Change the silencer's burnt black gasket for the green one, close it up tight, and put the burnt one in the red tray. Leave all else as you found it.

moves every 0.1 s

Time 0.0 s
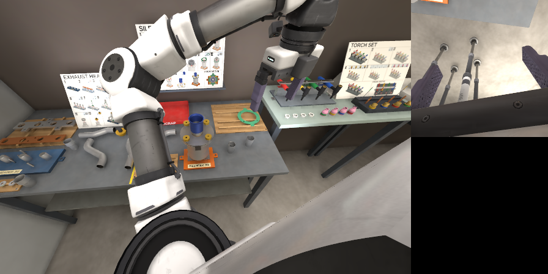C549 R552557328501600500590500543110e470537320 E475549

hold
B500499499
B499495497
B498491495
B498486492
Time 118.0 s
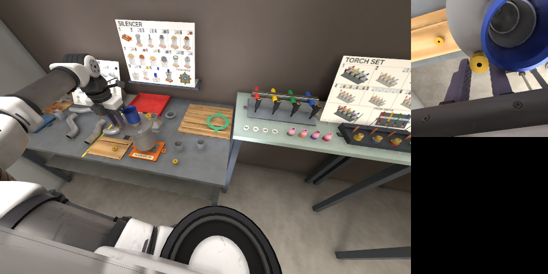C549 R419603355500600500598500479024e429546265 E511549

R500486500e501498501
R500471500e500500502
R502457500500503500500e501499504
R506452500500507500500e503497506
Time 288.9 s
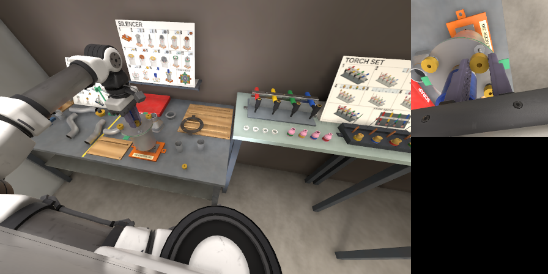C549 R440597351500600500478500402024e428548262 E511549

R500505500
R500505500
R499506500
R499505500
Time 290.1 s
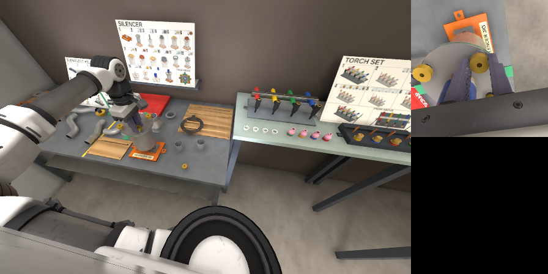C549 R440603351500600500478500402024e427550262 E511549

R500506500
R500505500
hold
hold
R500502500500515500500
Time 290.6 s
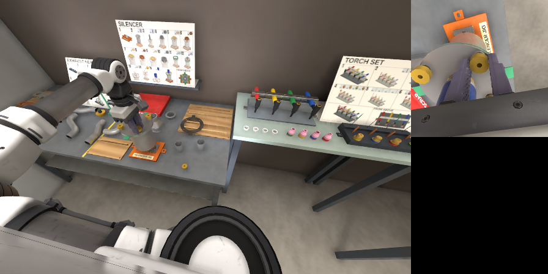C549 R439604351500600500478500402024e426551262 E511549

R500501500500531499500
R500501500500546499500
R500501500500555500500
R500501500500560500500
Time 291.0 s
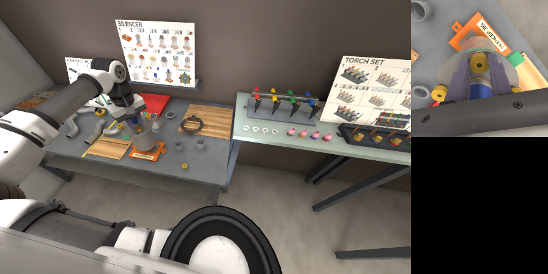C549 R439604351500600500434500425024e425555262 E511549

R500501500500562500500
R500501500500562500500
R500501500500562500500
R500501500500561500500
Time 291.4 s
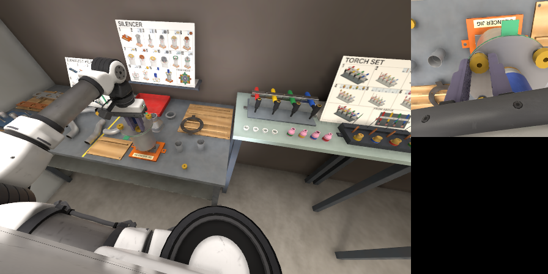C549 R440604351500600500401500515024e424560263 E511549

R500501500499561500500
R499501500499562500500e500500500
R499501500499562500500
R499501500499561500500
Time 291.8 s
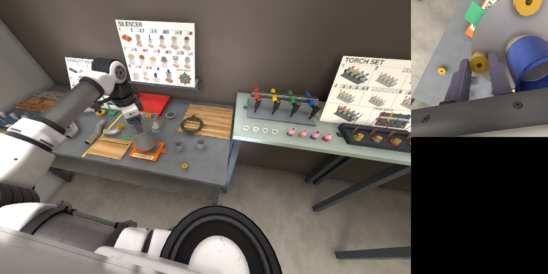C549 R440604351500600500441499581024e424562263 E511549

R499501500499561499500e500500499
R499501500499562499500e501494498
R499501501500562500500
R499501501500561500500
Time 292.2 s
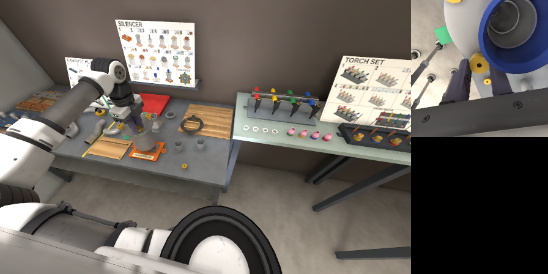C549 R440604351500600500537500593024e424562263 E511549

R499501501500561500500e501496500
R499501501500561500500
R499501501500559500500
R499501501500549500500
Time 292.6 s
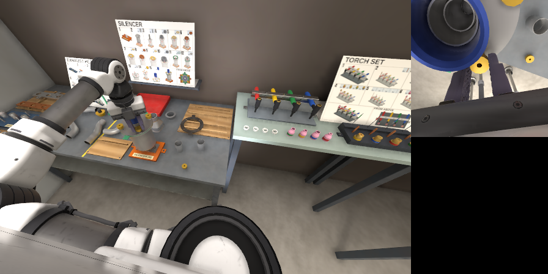C549 R440604351500600500591500540024e423563264 E511549

R500501501500536500510
R500501501500519500500
R500501501500507500500
hold
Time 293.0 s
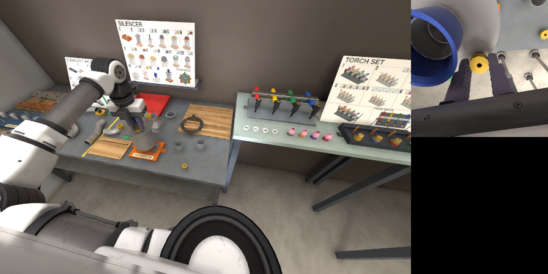C549 R440604351500600500600500498024e423564264 E511549

hold
hold
R500499500500497500500
R500495499500487500500e501492497
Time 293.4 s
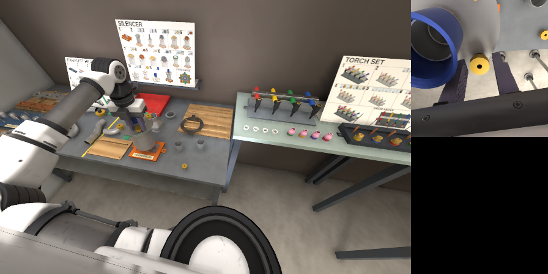C549 R440604351500600500600500498034e423564264 E511549

R501491498500475500500
R502491496500460501500
R502494496501448501500
R502498498501442500500
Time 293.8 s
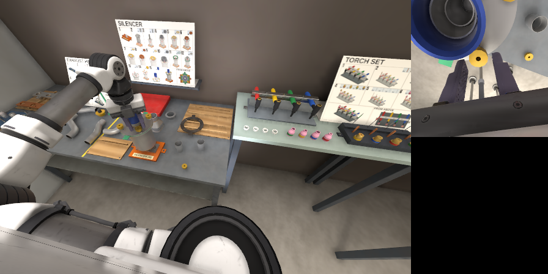C549 R440601350499600500591501541034e424559262 E511549

R501499499500440500500
R500500500500440500500
R500500500500440500500
R500500500501441500500
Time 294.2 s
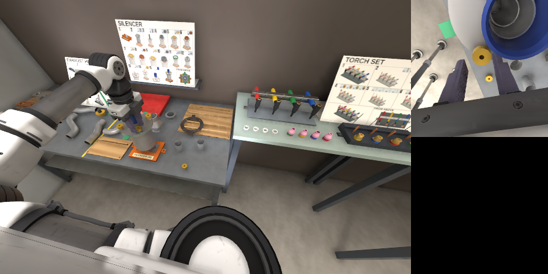C549 R441601350500600500517500599034e425553261 E511549

R500500500500441500500e505483497
R500499500500441500500
R500499500500440500500e501496499
R500500500501440500500
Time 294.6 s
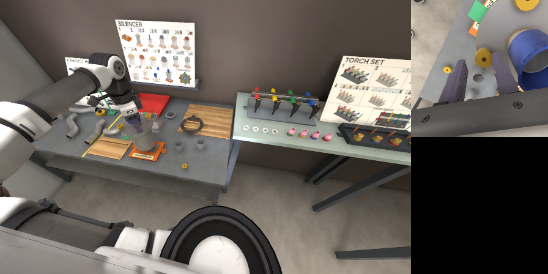C549 R441601350500600500436500577034e427548261 E511549

R500501500501441500500e498505499
R500500499500441500500e499503500
R500500500500440500500e501498500
R499499501500440501500e500500500
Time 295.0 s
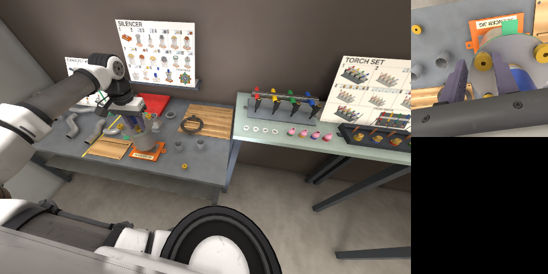C549 R441601350500600500400500500034e427548260 E511549

R500500500500441500500
R499502501500441500500e499503501
R498504503500442500500e499503502
R498508504500453500500e500501503
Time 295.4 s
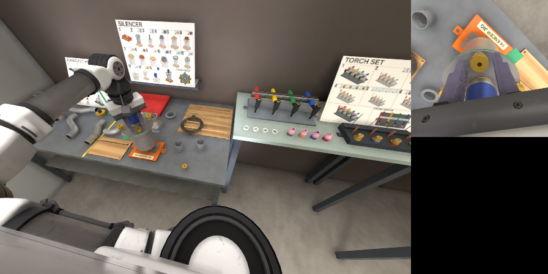C549 R440602350500600500427500431034e427549261 E511549

R498509503500466501465e502496502
R499506501500481501500e501499501
hold
R500501500
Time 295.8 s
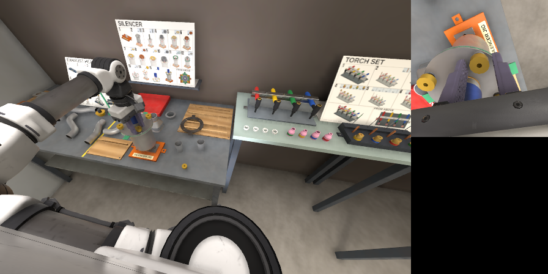C549 R440604351500600500462500407034e427548261 E511549

hold
hold
hold
hold
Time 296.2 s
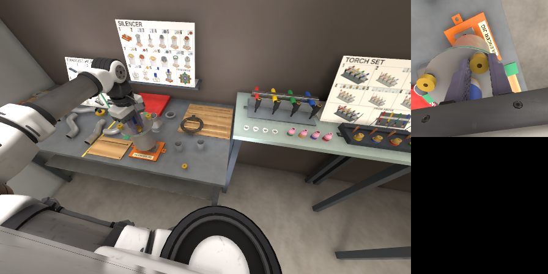C549 R440604351499600500462500407024e427549261 E511549

hold
hold
R500500500500512499500
R500500500500526499500
R500500500500541500500
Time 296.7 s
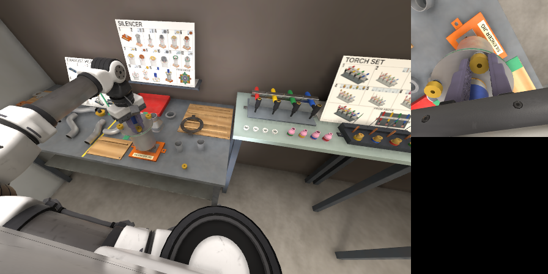C549 R439604351500600500440500420024e427550261 E511549

R500500500500553500500
R500500500500558500500
R500499500500559500500
R500499500500560500500
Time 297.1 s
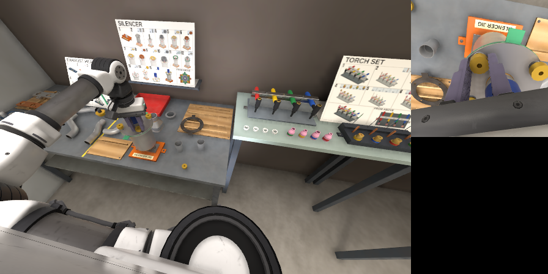C549 R440604351500600500400500491024e425555262 E511549

R500499500500560500500
R500499500499559500500
R500499500499559500500
R500499500500560500500
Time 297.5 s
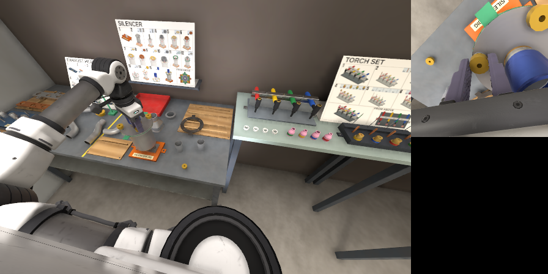C549 R440605351500600500422500562024e424560263 E511549

R499499500500560499500
R499499500499559500500e501495500
R499499501499559500500
R499499501500559500500
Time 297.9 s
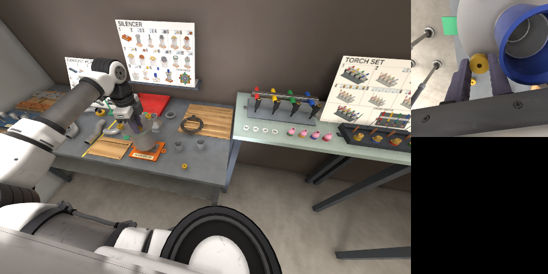C549 R440605351500600500508500600024e424562263 E511549

R499500501500560500500e500502502
R499500500500560500500e501493499
R499500501500559500500
R499500501500559500500
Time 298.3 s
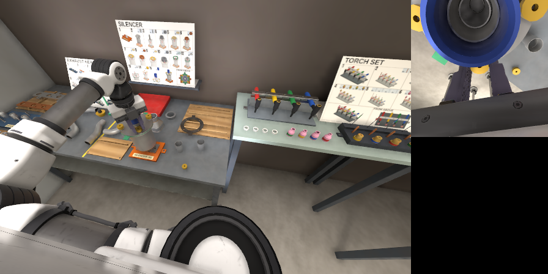C549 R440605351500600500581500558024e423562263 E511549

R499500501500557500500
R500499501500548500500
R500499501500535500511
R500499501500519500500
